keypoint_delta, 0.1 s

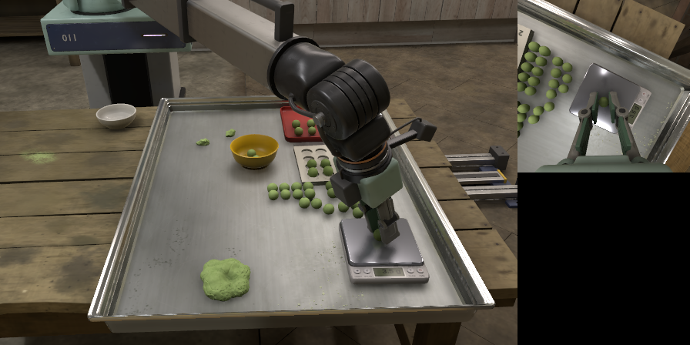R 168 449 568, 31 94 17, 48 0 -88, 17. Camera 494, -1 53 85, 100 2 0

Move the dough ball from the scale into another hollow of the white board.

R500500500502500496498500504
